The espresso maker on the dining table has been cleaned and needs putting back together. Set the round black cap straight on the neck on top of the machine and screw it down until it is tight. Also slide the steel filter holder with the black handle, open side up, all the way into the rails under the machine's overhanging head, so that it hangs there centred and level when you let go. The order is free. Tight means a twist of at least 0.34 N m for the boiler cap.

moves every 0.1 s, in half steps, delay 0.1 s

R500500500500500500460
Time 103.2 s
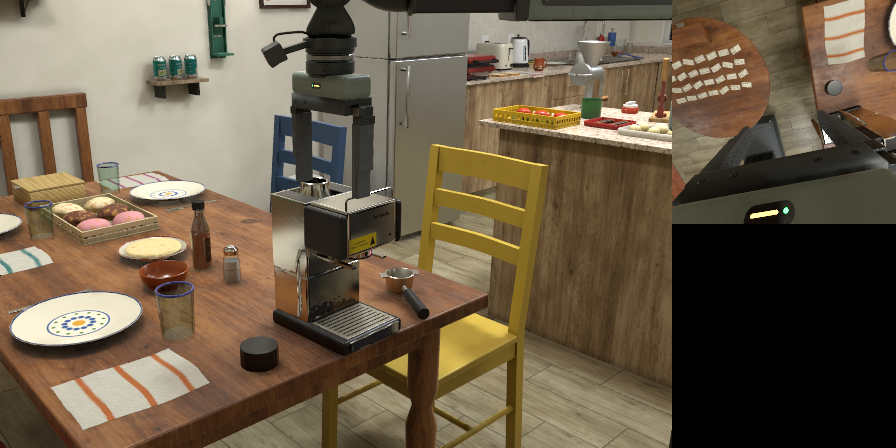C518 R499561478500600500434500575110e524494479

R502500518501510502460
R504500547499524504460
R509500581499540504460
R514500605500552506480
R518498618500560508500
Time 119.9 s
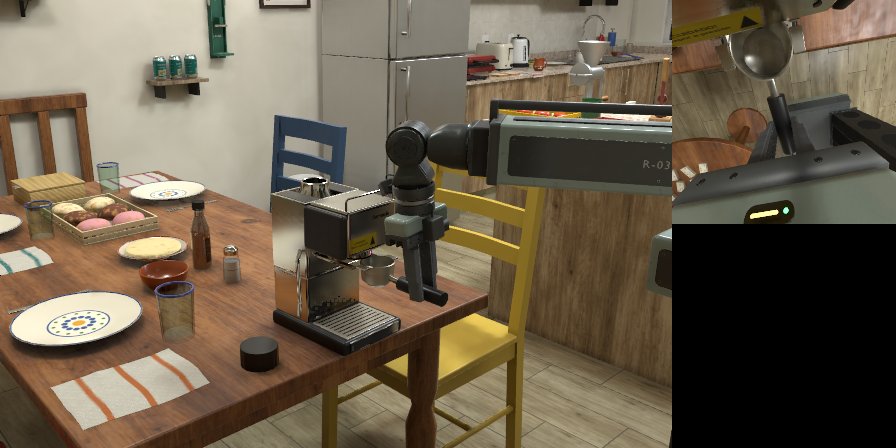C518 R537621521511599500571492570025e553554514

R492500509
R490500509
R490500509
R492500509
R492500509
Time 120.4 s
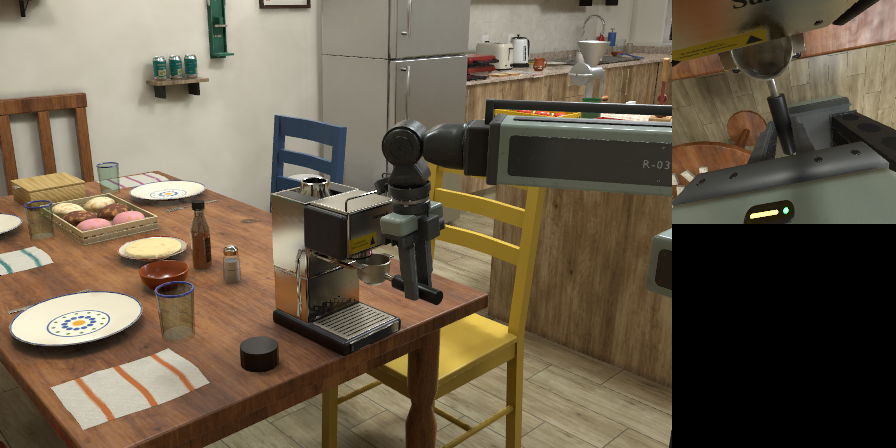C518 R535621523511599501571491570025e552554515

R492500509
R492500509500500500500
R492500509
R492500509
R492500509501500502500
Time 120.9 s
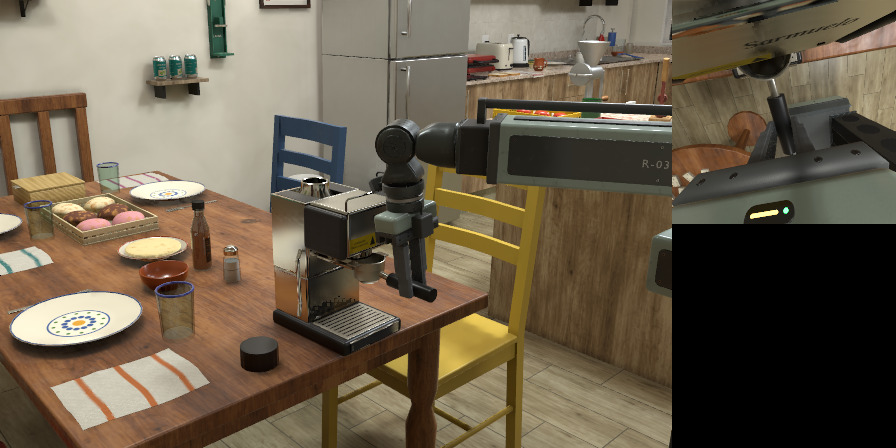C518 R533621525511599501571491570025e549554517

R492500509499500503500
R492500507
R492500507
R492500507
R492500509
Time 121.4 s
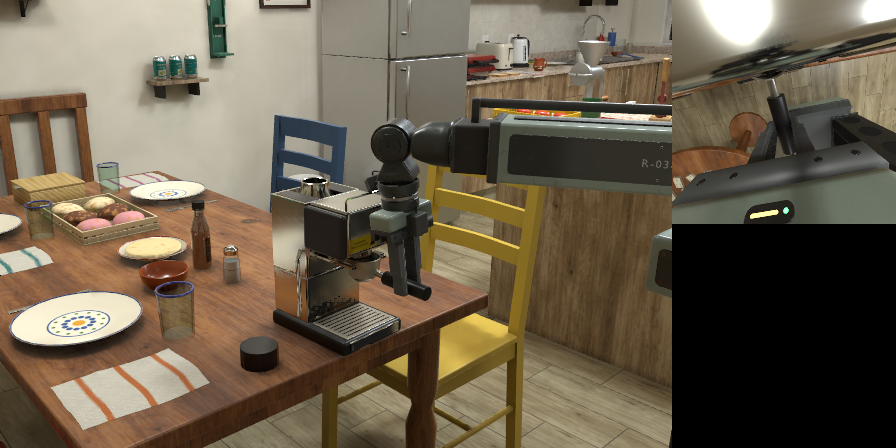C518 R531621527511599500571492570025e548554519

R492500509
R492500509
R490500509
R490500509
R492500509498498501500
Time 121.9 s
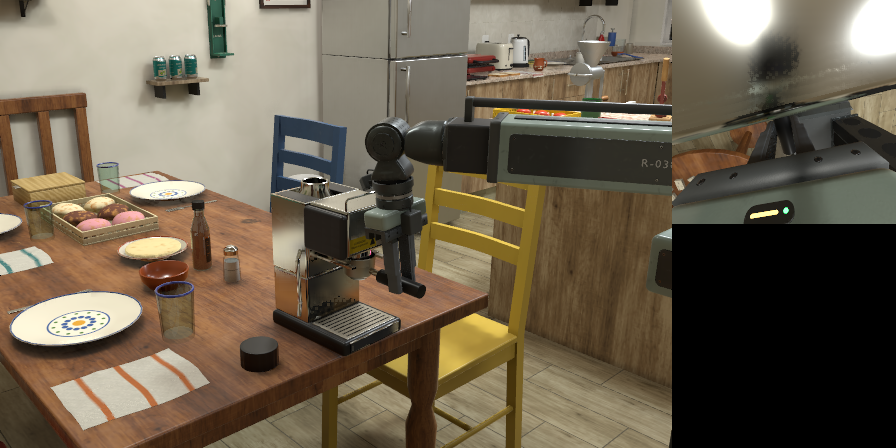C518 R529621530511599500571492570025e545554521

R492500507
R493500504498500501500
hold
hold
R500502500499500498537
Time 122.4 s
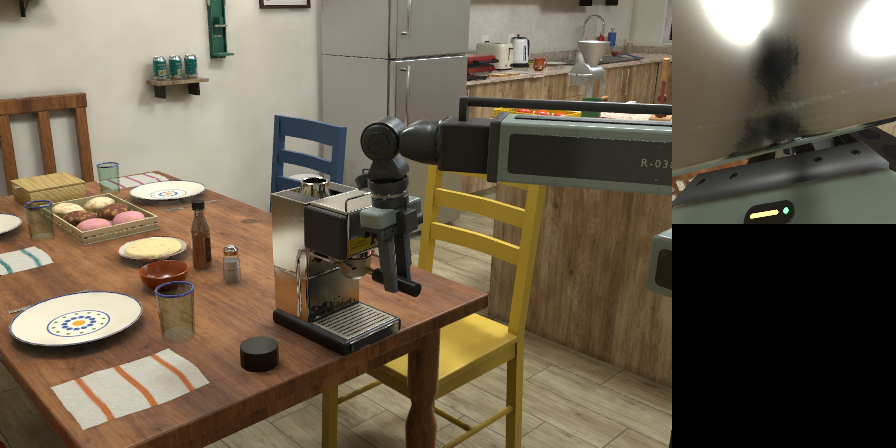C518 R527621531511599500571493570025e543554523

hold
R500500500498500501500
hold
hold
R513500488
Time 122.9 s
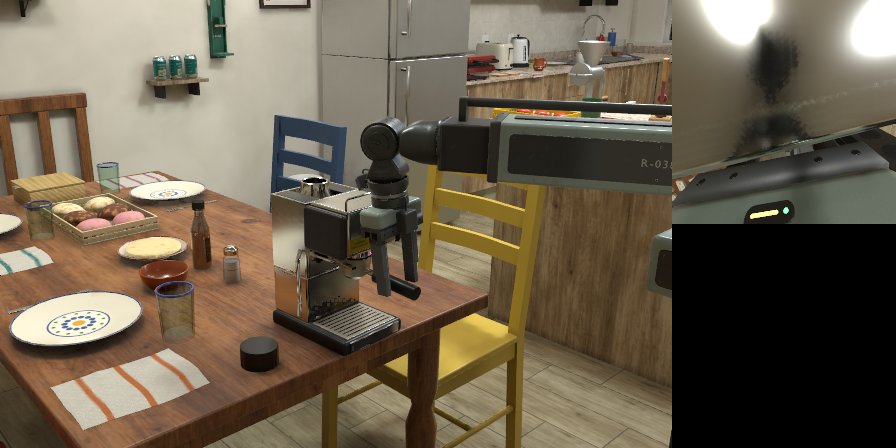C518 R527621531511599500571493570062e543554523

R530500468499500498500
R547498450498500492500
R557496440496500489500
R551494436493500485500
R536492434495500483500
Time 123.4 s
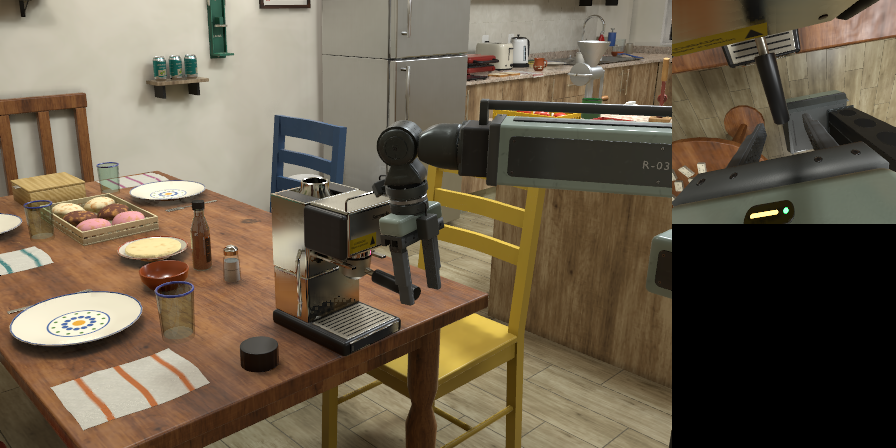C518 R538620520516599498570490571062e550554515

R499492437496500487500
R463496442498500494500
R429504461500490506500
R409510483500476519500
R394510496500466527500
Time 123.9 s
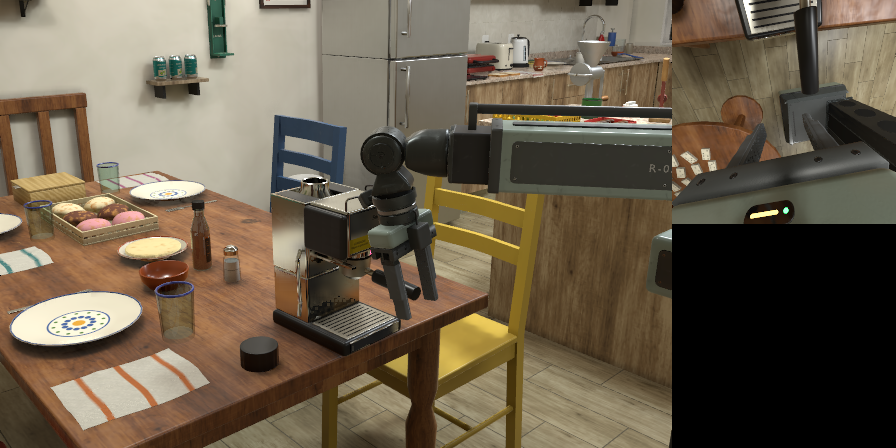C518 R531620506520598498566488574062e543554504

R387506500501460529530
R384504503503456530500
R383500507505456530500
R382496512508456531500
R383492516510456531500
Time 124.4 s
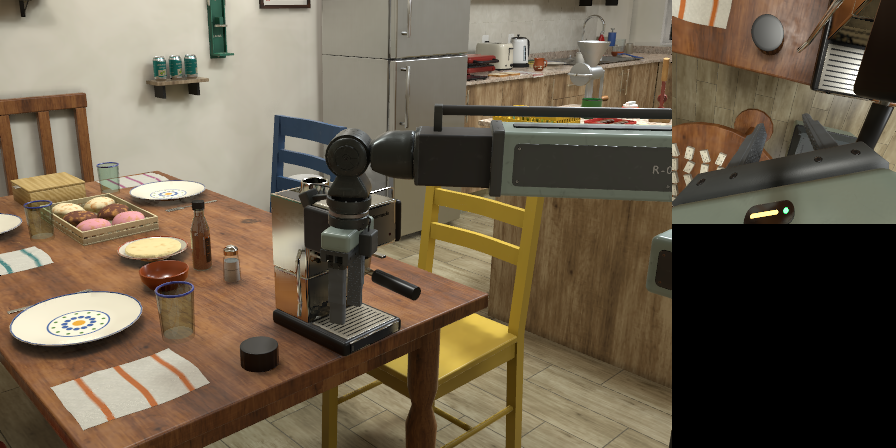C518 R501621506495600502535500594077e530554501

R385488521511456530500
R386486530513458529500
R392482538515462529500
R404480543517468526500
R422480539515474521500
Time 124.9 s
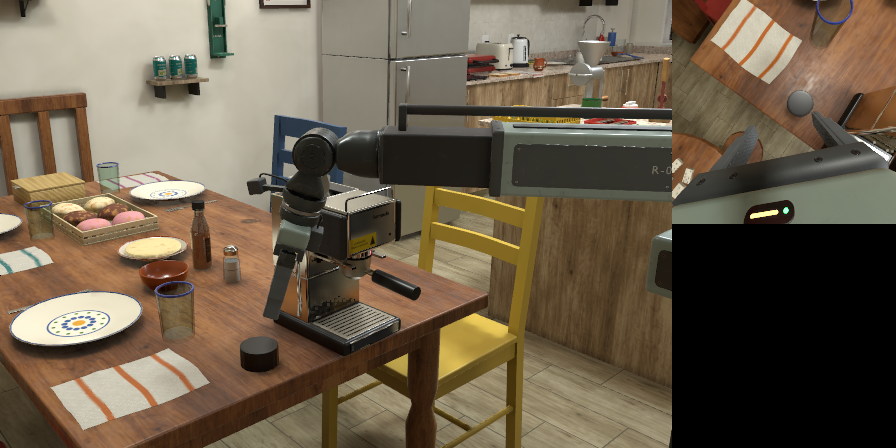C518 R471618512469595506499494600092e518554504

R442482535512480517500
R466486525508488512500
hold
hold
hold
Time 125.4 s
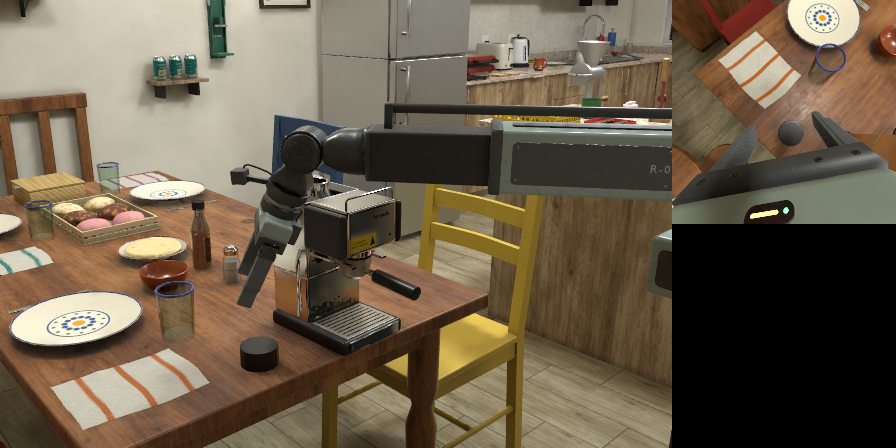C518 R461615517459591508487486598092e513554508

R500500500
R500512500e498510501
R500528500e498528501
R500544500e496540501
R500554500e492544500
R500560500e488546502
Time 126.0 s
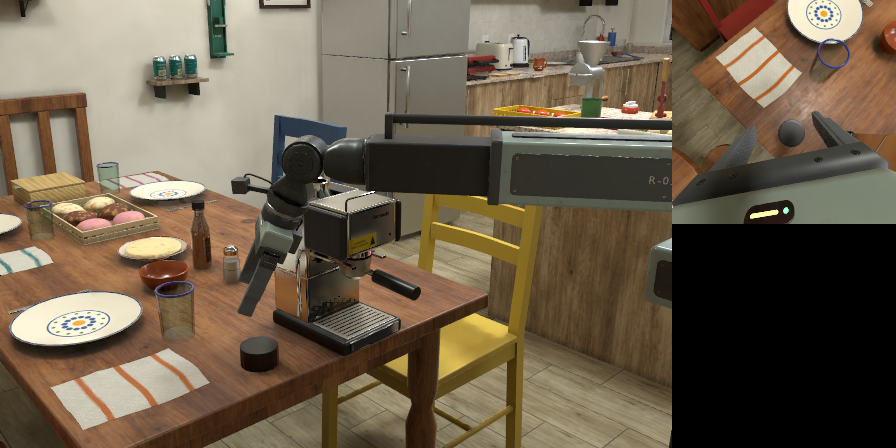C518 R461620517459591508488486598092e513560508

R500556500e492544500
R500552500e498544501
R500544500e506544498
R500528500e506532498
hold
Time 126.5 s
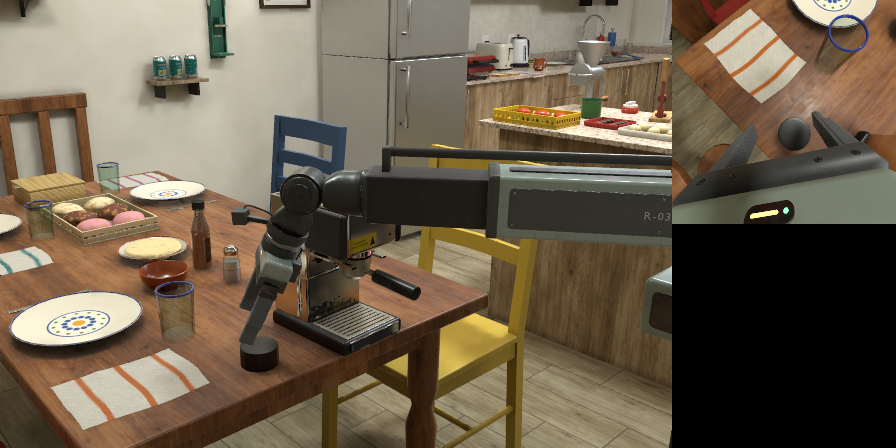C518 R460633517459591508488486598092e512572508

hold
hold
R500500500
hold
R501508504498500492500
R505520511495502478500
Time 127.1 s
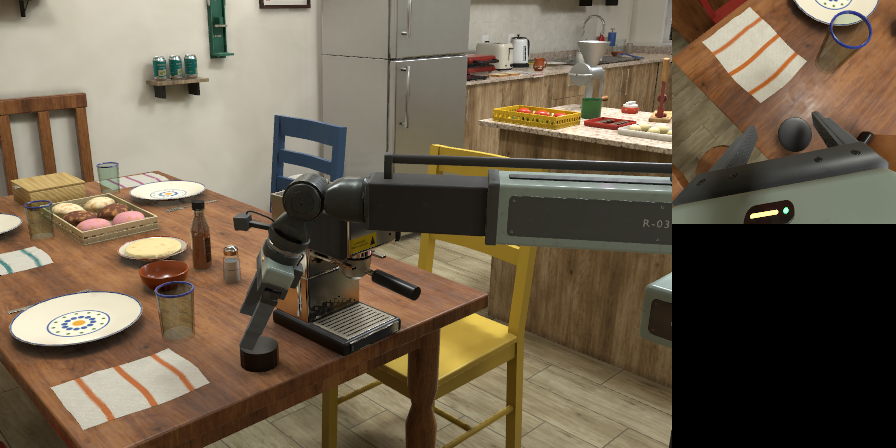C518 R461634517458591508488486598092e513574508

R512528517493504464500
R517528522489504453500
R517520522488502454500
R514510517491502463500
R511502509495502476500
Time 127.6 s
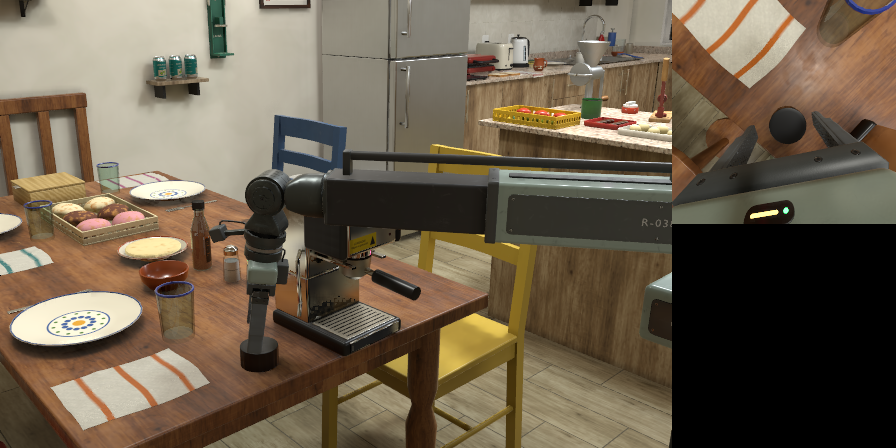C518 R464640522489599502487497599092e495574516

hold
hold
R500500500
hold
R500504500
R500518500e498518501
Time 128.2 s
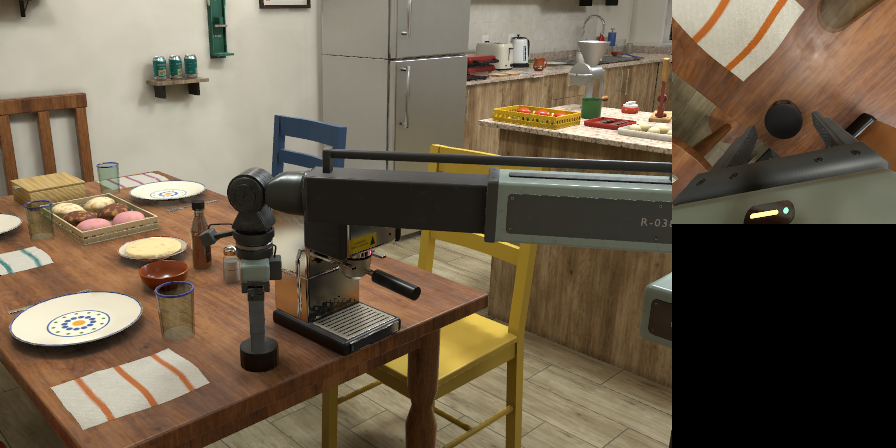C518 R465641523500600500488500599092e489574518

R500534500e498534501
R500544500e498542501
R500544500e498544501
R500534500e496534501
R500516500
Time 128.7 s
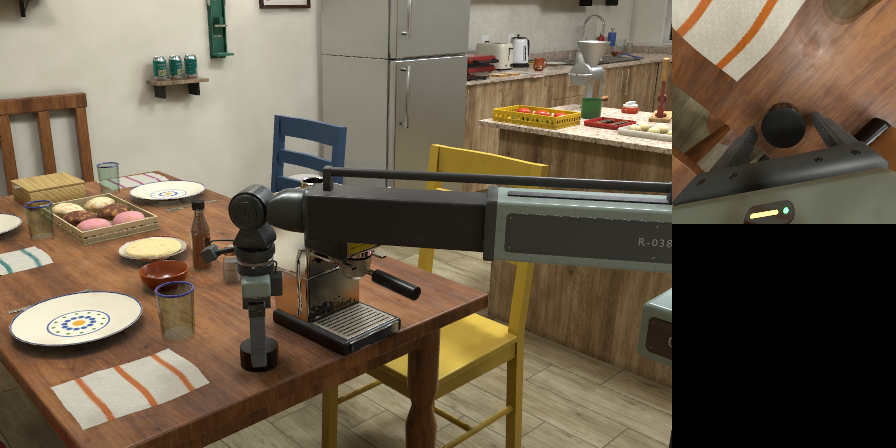C518 R465649523500600500488500599092e490582518

hold
hold
R500500500499500498460
R500500500499500498460
R500500500500500500460
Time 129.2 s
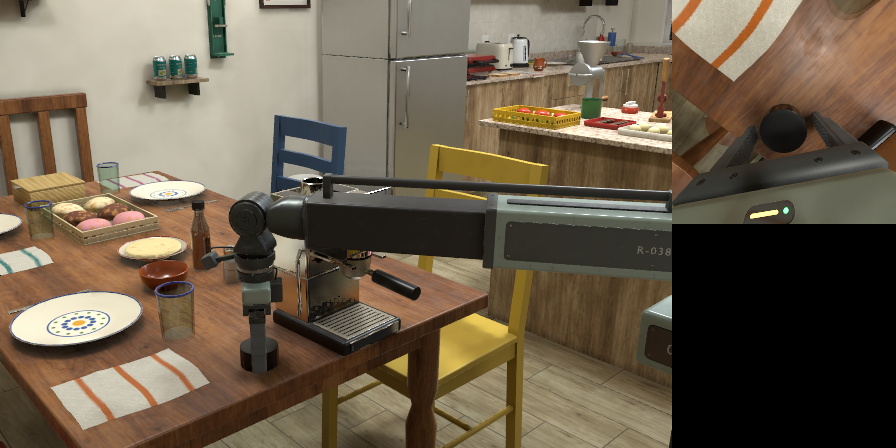C518 R465651523500600500488500599092e489584519

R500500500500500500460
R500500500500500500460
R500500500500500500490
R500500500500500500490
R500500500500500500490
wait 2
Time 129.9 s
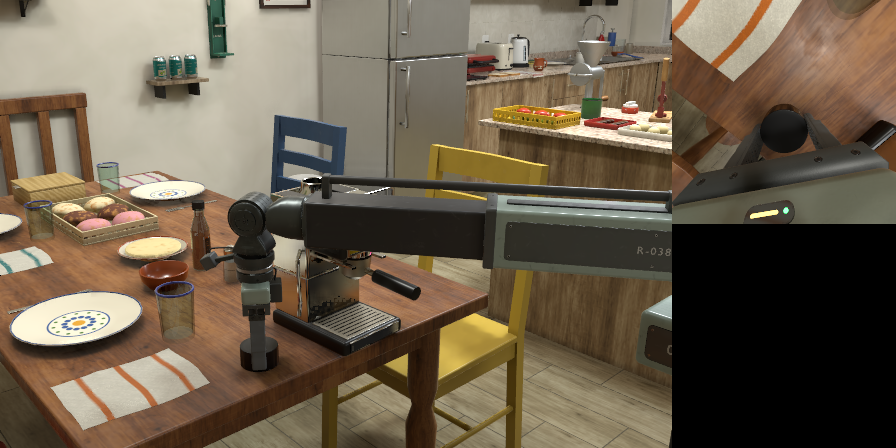C518 R465651523500600500488500599067e489584519

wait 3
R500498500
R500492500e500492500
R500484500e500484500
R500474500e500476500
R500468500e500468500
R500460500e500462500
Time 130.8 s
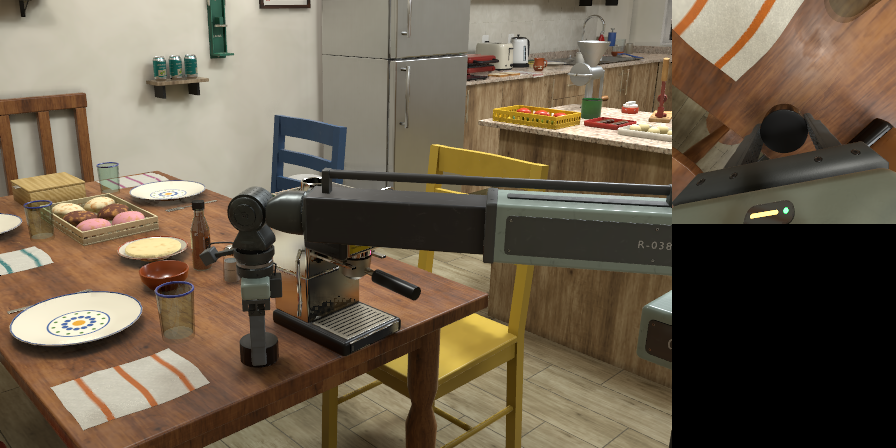C518 R465648523501600500488500599067e489581519

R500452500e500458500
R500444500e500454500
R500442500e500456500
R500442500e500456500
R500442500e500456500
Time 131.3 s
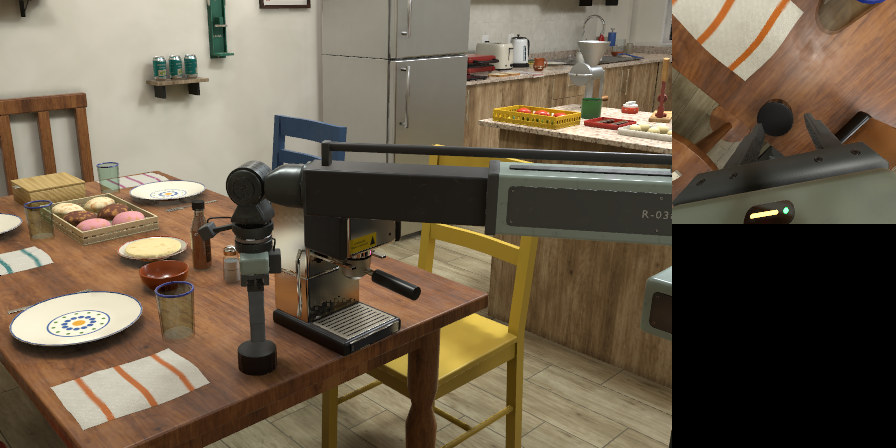C518 R465637523501600500488500599068e489570519

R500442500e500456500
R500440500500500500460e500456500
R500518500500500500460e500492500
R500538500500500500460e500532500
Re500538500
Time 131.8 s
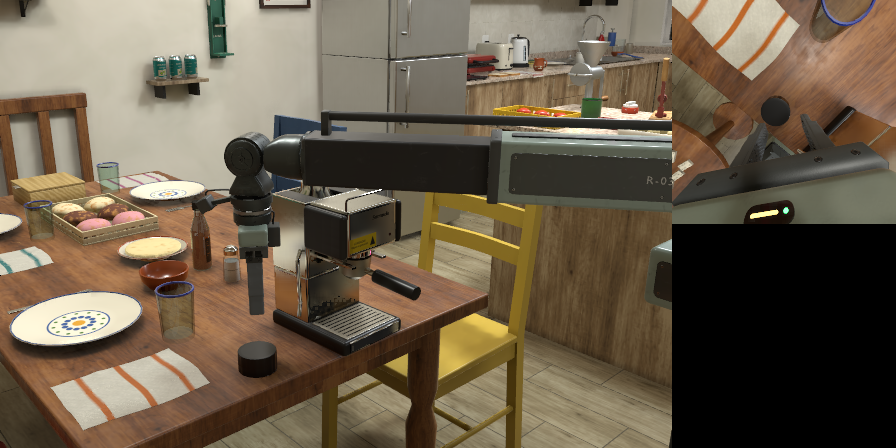C518 R465626523500600500488500599057e489560519

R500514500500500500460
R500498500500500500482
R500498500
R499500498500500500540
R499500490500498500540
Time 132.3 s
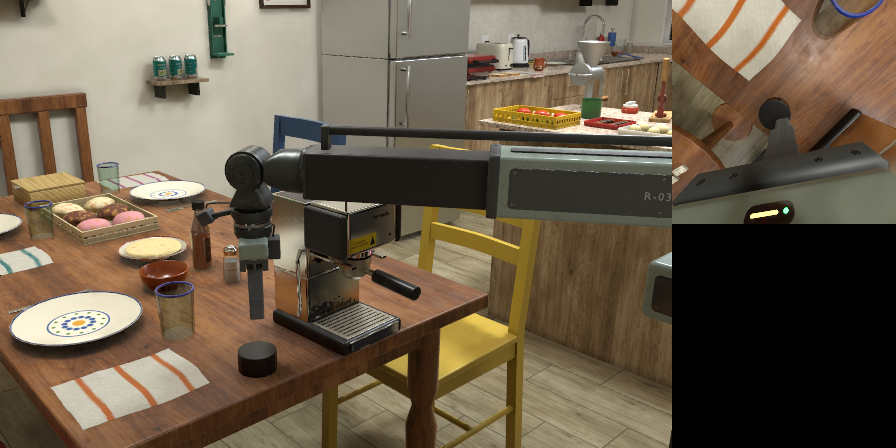C518 R465631523501600500488500599000e489564519

R498500482500498500540
R499500477500498500540
R500500481501498502540
R501500489501498502540
R501500496500498500540
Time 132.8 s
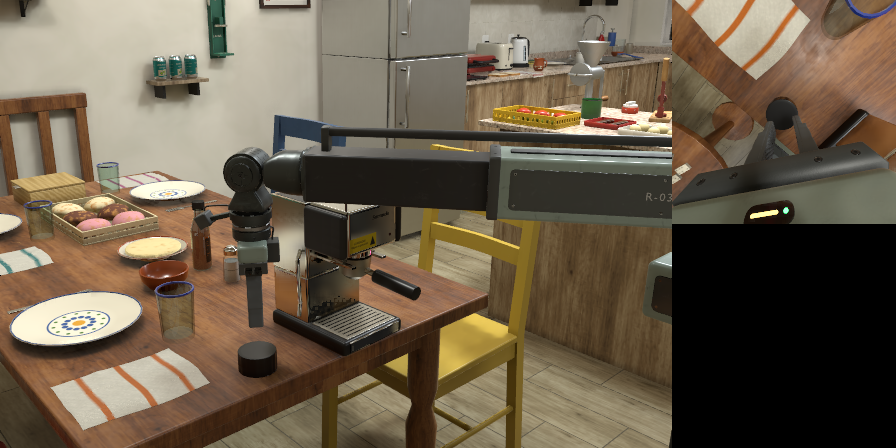C518 R465631519500600500486500599040e489564515

R499500498500500500536
R498500501500500500500
R500500500
R500500500
hold
